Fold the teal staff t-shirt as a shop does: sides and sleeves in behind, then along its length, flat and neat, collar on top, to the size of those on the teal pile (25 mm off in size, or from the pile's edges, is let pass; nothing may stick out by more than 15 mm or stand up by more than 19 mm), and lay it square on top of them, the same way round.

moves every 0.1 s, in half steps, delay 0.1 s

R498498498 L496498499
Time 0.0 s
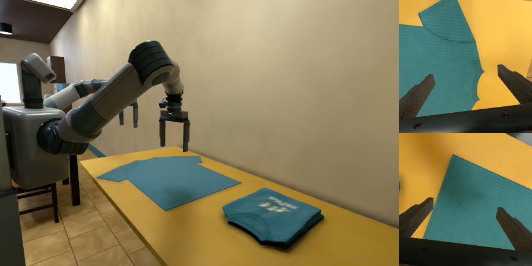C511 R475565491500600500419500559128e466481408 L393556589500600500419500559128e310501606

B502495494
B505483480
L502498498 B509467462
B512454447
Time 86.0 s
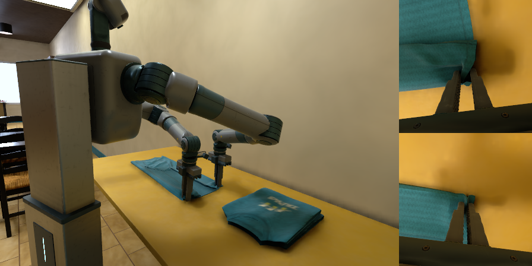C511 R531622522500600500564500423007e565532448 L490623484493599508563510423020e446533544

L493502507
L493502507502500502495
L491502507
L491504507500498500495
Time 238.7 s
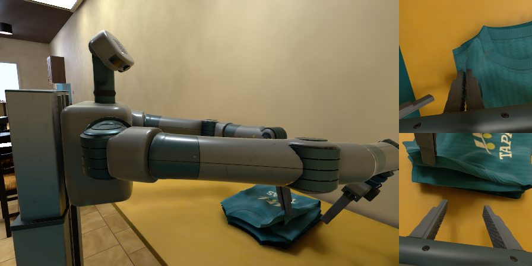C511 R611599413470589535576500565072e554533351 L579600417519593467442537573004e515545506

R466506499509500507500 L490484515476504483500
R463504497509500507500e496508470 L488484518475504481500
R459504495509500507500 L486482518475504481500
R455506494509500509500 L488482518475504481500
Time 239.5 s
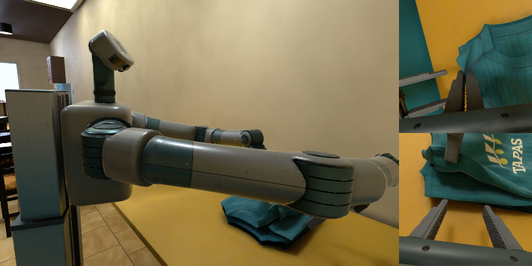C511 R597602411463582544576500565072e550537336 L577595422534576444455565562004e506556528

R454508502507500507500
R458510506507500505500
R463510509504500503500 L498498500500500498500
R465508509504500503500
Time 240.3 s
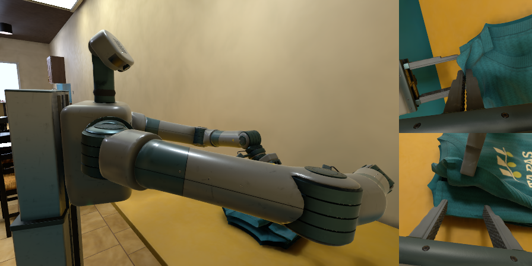C511 R585606414459577548576500565072e547541328 L577595422535575443456566561004e505557529

R480506513
hold
hold
hold
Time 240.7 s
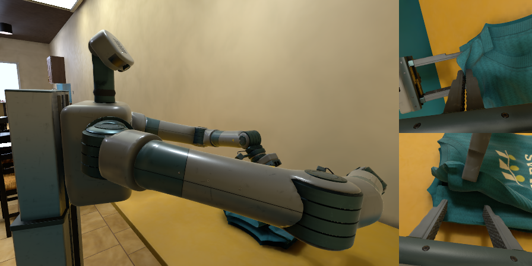C511 R583607415458577549576500565072e547542327 L577595422534575443456566561004e505557529

hold
hold
R498498502
R500498502
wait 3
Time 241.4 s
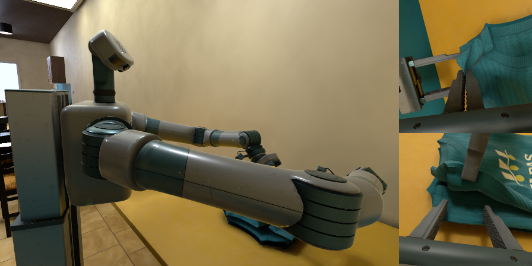C511 R584607415458577549576500565072e547542328 L577595422535575443456566561004e505557529

R493498507e503496508
R487500512
R484502516
R484504516 L496496503
R488506514
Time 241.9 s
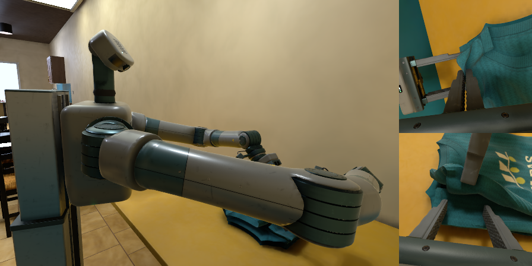C511 R582608418458577549576500565072e547541328 L577595422535575443456566561004e505557529

R487506512
R489506510
R491506507
R493506507
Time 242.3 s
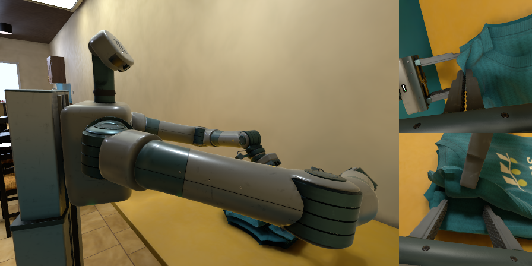C511 R580609419458577549576500565072e547542328 L577595422535575443456566561004e505557529

R493506505
R493506505
R494506503500500500497
R496504503
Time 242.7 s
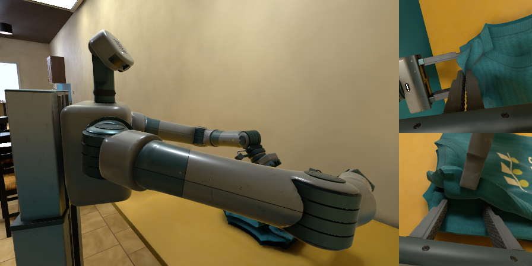C511 R580611420458577549576500565069e547543328 L577595422535575443456566561004e505557529

hold
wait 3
R495500505
R493500507500502500500
R491500509
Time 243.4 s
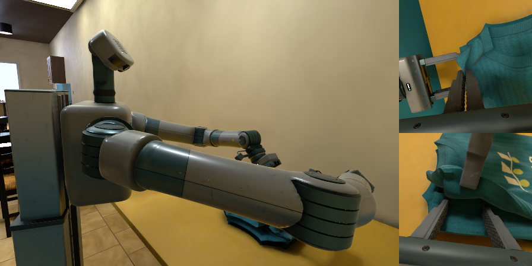C511 R580611420458577549576500565069e547543329 L577595422535575443456566561004e505557529

R491500509
R491500509500502500500
R489500510
R489500510500504500500
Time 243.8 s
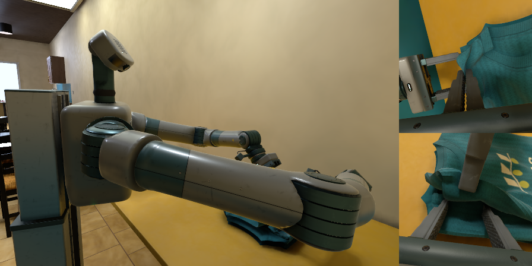C511 R579611421459577549577500564069e547543328 L577595422535575443456566561004e505557529

R489500510
R491500509
R491500511500502500500
R491500511
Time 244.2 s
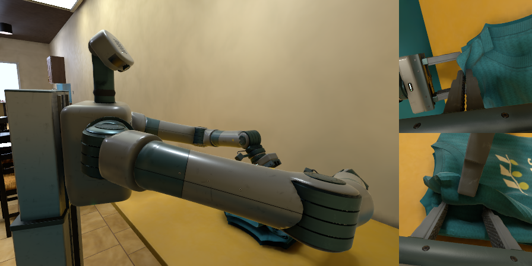C511 R578611423460577550578500563069e547543328 L577595422535575443456566561004e505557529

R489500512500502500500
R489500512
R489500512500504500500
R491500509
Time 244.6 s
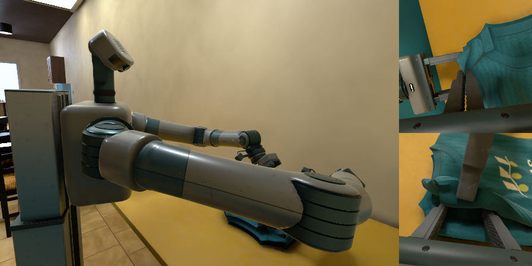C511 R577611424460576550578500562069e547543328 L577595422535575443456566561004e505557529

R491500509
R489500510500502500500
R489500512
hold
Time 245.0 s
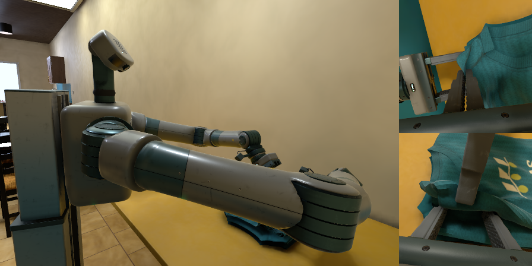C511 R576611425461577551579500561069e547543328 L577595422535575443456566561004e505557529

hold
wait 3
R496496503
R496492503
R498488500
